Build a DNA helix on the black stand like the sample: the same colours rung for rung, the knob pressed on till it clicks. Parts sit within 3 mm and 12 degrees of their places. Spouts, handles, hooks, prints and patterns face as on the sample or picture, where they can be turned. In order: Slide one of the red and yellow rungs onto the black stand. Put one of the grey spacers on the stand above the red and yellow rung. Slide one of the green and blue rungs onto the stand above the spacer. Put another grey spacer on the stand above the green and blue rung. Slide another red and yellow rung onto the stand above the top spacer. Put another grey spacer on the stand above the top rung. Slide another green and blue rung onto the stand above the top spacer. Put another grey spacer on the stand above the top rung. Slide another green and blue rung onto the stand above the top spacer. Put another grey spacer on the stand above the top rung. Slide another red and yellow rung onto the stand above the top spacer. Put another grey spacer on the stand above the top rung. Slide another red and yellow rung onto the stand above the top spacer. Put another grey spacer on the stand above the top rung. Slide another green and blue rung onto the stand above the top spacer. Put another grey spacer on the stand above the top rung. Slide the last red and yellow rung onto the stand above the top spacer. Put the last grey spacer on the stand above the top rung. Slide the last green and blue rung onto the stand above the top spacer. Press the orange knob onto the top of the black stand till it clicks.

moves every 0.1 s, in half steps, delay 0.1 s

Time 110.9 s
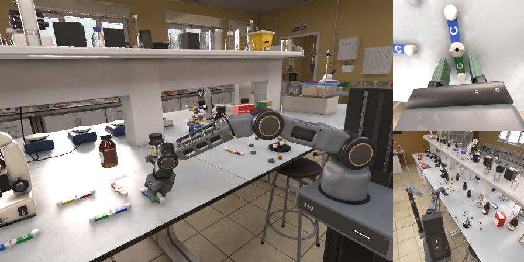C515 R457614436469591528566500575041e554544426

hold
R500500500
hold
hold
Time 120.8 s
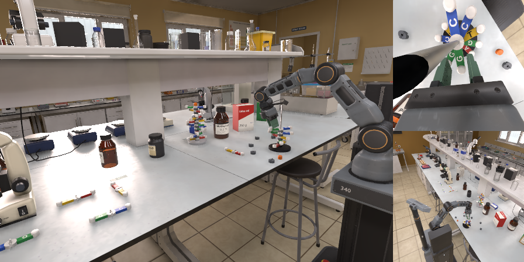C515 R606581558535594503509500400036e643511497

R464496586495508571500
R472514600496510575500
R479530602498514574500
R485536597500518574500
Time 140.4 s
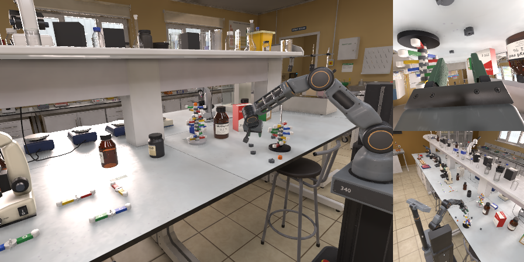C515 R579593553530567568409500540050e628515485

R488546477525484492500
R494534491514492497500
R500518500
hold
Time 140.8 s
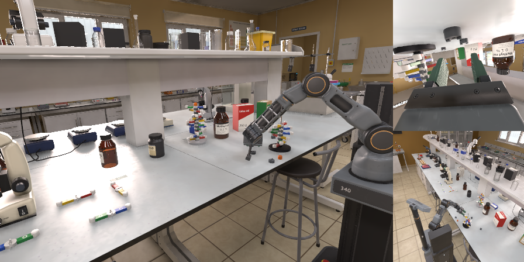C515 R575603547523549584404499528050e621520482

hold
hold
R500514500
R500528500
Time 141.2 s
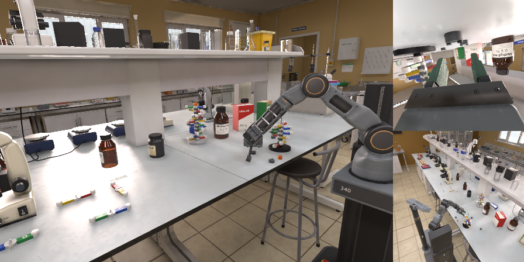C515 R576604547523549584404498528050e621521482

R500534500
R500530500
R500522500
R500516500500500500460
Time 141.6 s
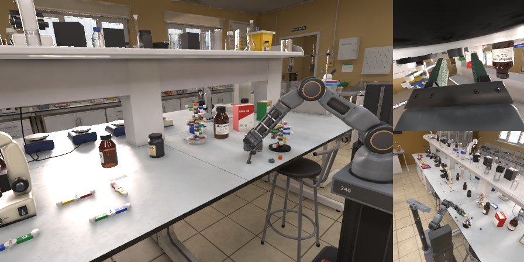C515 R576610547523549584404499528050e618524483

R500508500500500500460
R500502500500500500460
R500500500500500500460
R500500500500500500461
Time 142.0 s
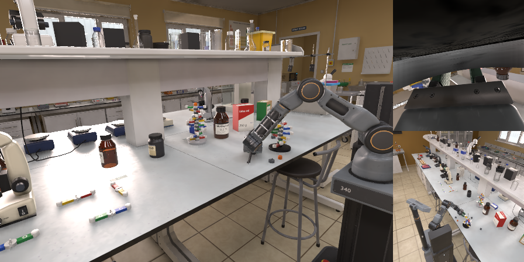C515 R575612547523549584404498528035e617525484

hold
R500496500
R502480499
R504454500500502500500
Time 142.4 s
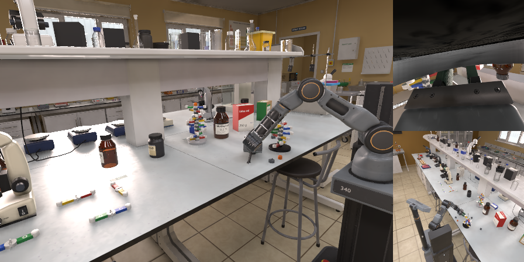C515 R575611547523549584404499527029e617525484

R519422505500506500500
R535398512498510501500
R552388516498512501500
R560388519499514498500
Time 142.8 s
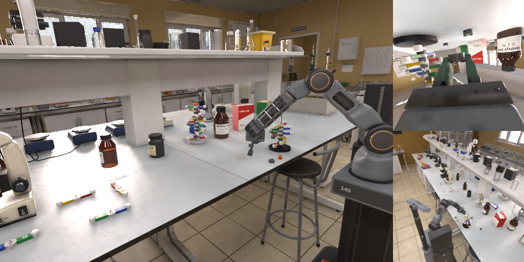C515 R581594548527550582405498532029e625516482

R565390521499516498500
R568390524500518500500
R572392522500516500500
R573394524502512499500
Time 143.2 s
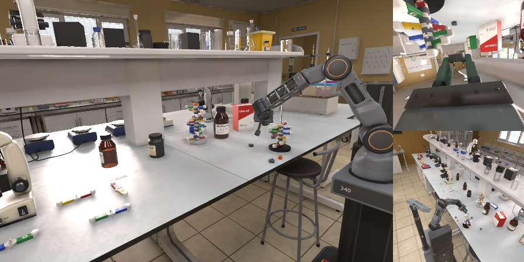C515 R595570553536551578410499543029e640505479

R576396527
R576402527502500499500
R572418522502496499500
R562440520502496499500
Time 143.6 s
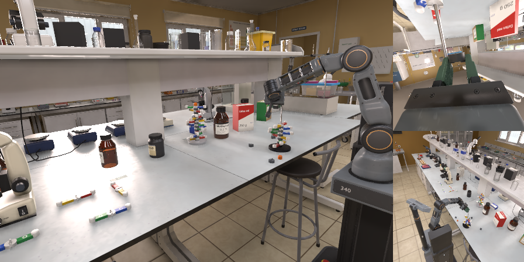C515 R611549559539550577411499545029e655497474

R540480514
R516514507499502498500
R503518501
hold
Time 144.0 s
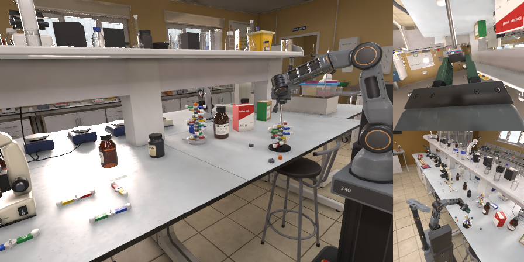C515 R618546561539550578411499545029e662495471

hold
hold
hold
R498502501
R498504501
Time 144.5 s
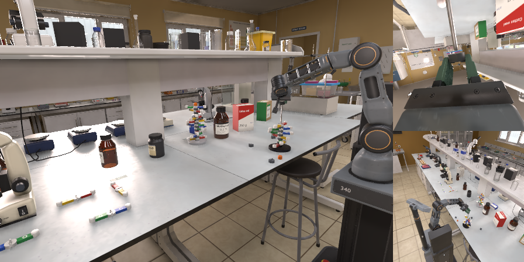C515 R619546561539550578411499545029e662495471

R499508498502500499500
R499510498
R500510500
R500510500
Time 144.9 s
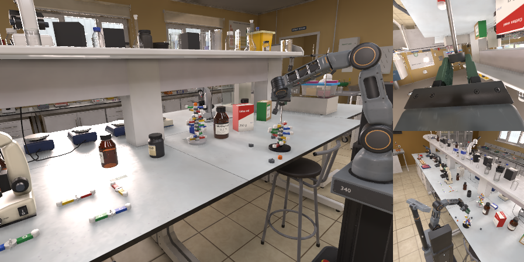C515 R618547561539549578411499545029e661495472

R500512500
R500510500
R500506500
hold
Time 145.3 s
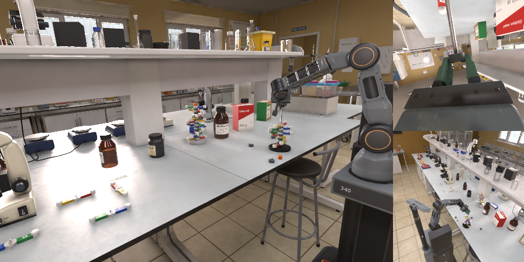C515 R618550561539549578411499545029e660495472

hold
R500516500
R500536500
R500558500
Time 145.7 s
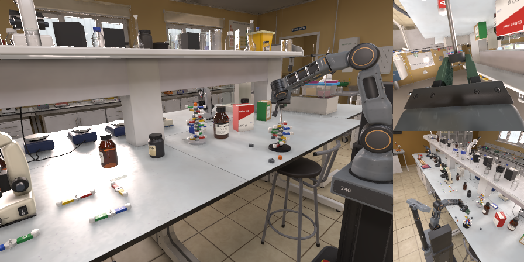C515 R618551561539549578411499545029e660496472

R500574500
R500578500
R500568500
R499550498
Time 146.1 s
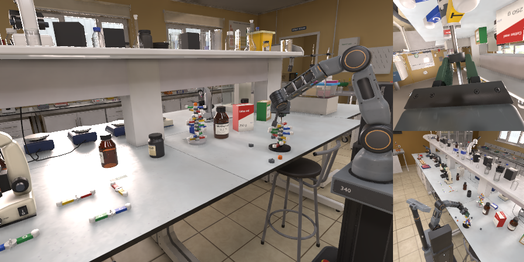C515 R618565561539548578411499545029e655498476

R500530500
R500518500
R500510500500500500516
hold
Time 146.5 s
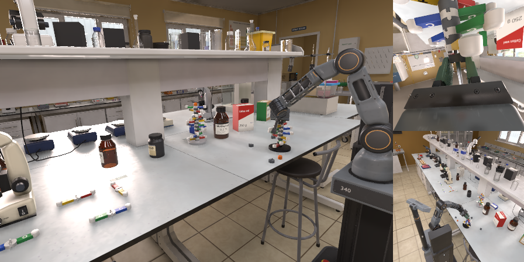C515 R618573561539549578411499545029e652499479

hold
hold
hold
hold
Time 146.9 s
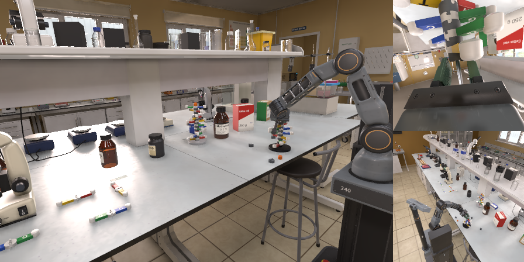C515 R618574561539549578411499545038e652499479

hold
hold
R492486486496500502496
R478474468493500505500
R450478447480504510500
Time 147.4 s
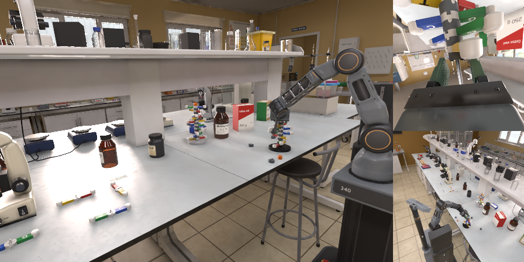C515 R618573560539549578411499545045e652499478

R422492435467506515500
R398510431459506521500
R387524430458506524500
R386532432458506524500
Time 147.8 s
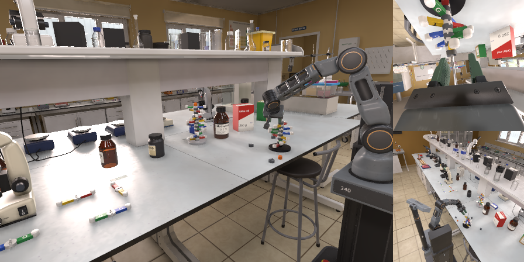C515 R603571547535568564412499548041e650499476

R381534432458508524500
R381534432457508526500
R381534430455506527500
R381534432456506529500
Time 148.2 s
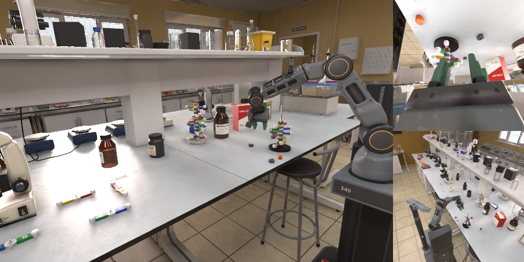C515 R578577532524589538415500553041e638505478

R379532431457508528500
R381530432458508528500
R381530432458506530500
R382530434460506529500
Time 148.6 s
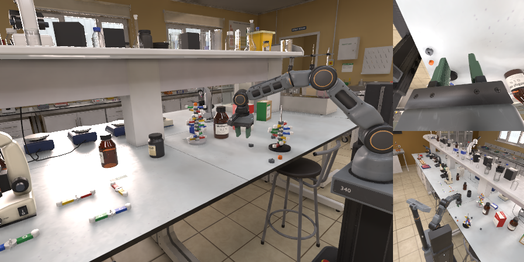C515 R553584517506600507418501557041e626515481

R382528434462508529500
R396524441464506528500
R413520451468506526500
R441512468474506521500
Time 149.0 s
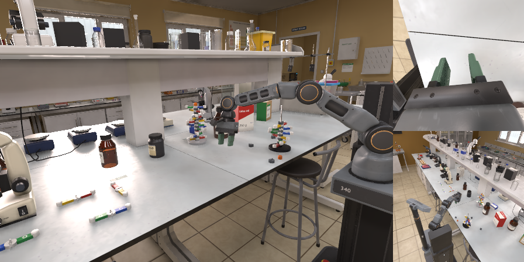C515 R529590503486597480420501560041e615529484

R466506481480504515500
R486502493489502509500
hold
hold
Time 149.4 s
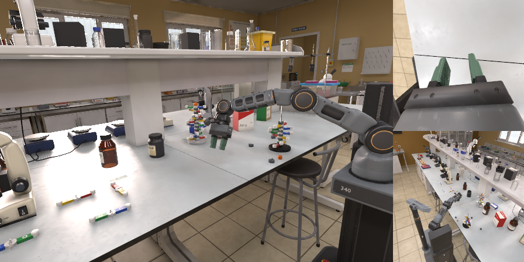C515 R521591498475591466422502562041e612535485

R501500502
B501500499
B509500493
B524500483
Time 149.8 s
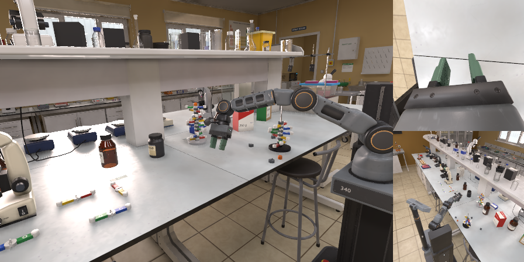C515 R521591498475591466422501562041e612535485

R497502497 B539499470
R495502498 B549498462
R499500503 B552498460
B548498466
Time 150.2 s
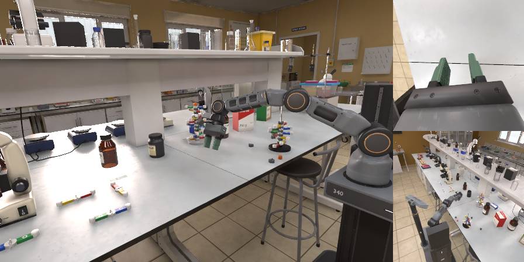C515 R512591502472591468427501568041e601535482

B536499474
B520499486
R504498500
hold
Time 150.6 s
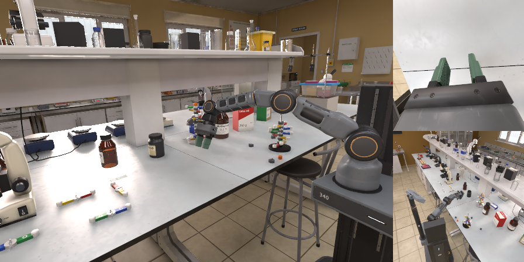C515 R502591507470591471432502574041e590535480

hold
hold
hold
R500500500
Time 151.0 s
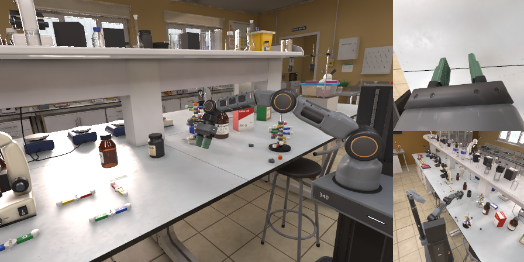C515 R502591506470591471432501574041e590535479

hold
hold
R510500508
R520500518
R533500527
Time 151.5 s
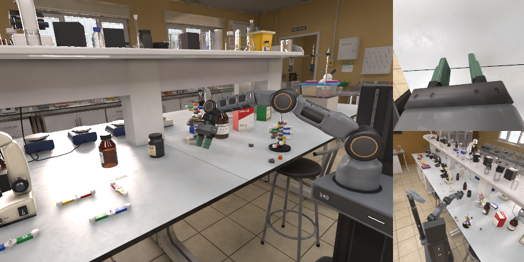C515 R503591507470591470432501573041e590534480

R536500529
R530498526
R519500516
R510500508500502500500
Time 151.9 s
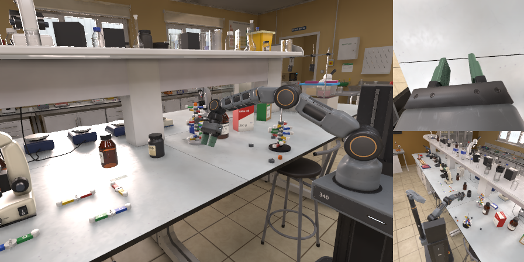C515 R510591513470591470432501573041e594531482

hold
R500500500
hold
hold
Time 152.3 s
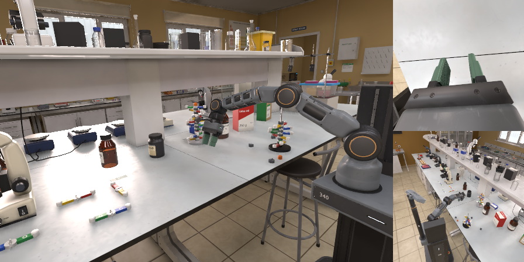C515 R511591514469591471433501574041e595530482

hold
B502500500
B507500500
B514500500
B521500501
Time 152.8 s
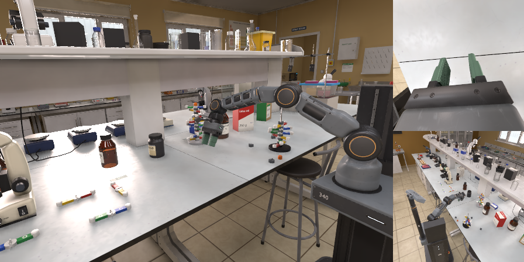C515 R510591514469591471433501574041e594530482

B528500502
B535500503
B542501503
B549501503
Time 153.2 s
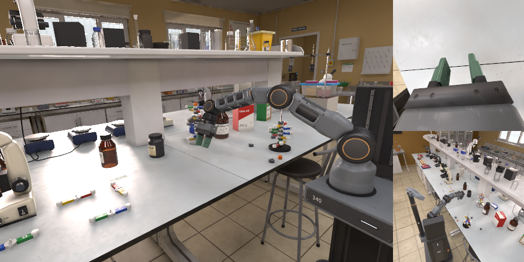C515 R501591509469591471434501575041e584530477

B554501501
B558501499
B562500498
B567500497
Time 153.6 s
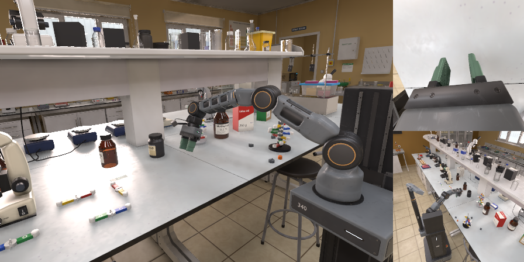C515 R481591498469591471433501575041e565530465

B569500497
B571501498
B573500497
B573500496
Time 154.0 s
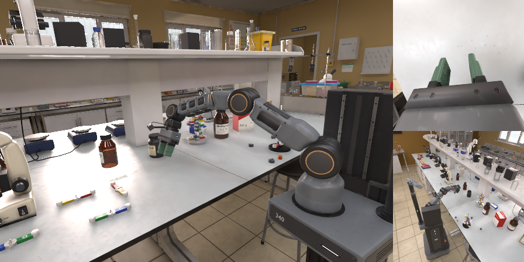C515 R456591485469591471434501575041e539530452

B572500496
B572500497
B570500496
B569500496
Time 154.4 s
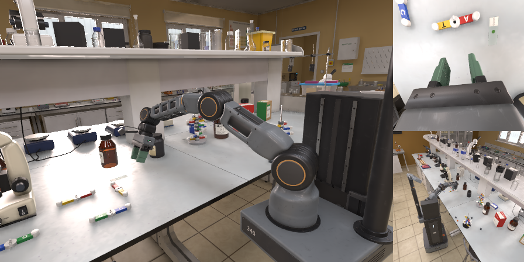C515 R429591471469591471435501576041e512530437

B563500497
B560500497
B555500497
B551500497
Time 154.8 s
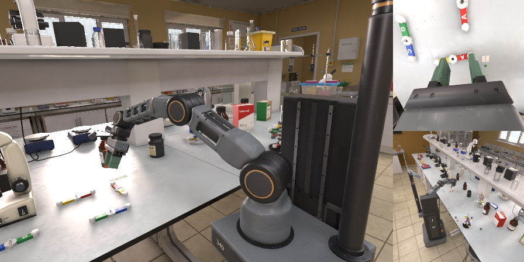C515 R405591459468591472435501576041e488530425

B545500498
B538500498
B532500499
B525500499
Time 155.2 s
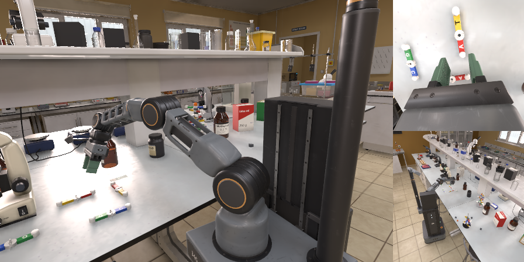C515 R388591451468591472436501577041e471530416

B517500499
B510500499
hold
hold
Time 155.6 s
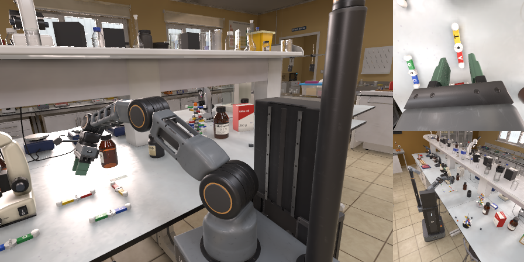C515 R381591447468591472436501577041e464530412

hold
hold
hold
R502516499
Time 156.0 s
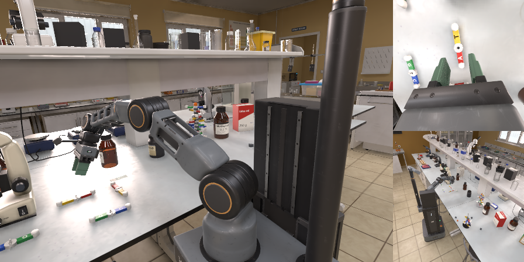C515 R381591448468591472436501577041e464530412

R503536498
R505556497
R503562498
R504552499
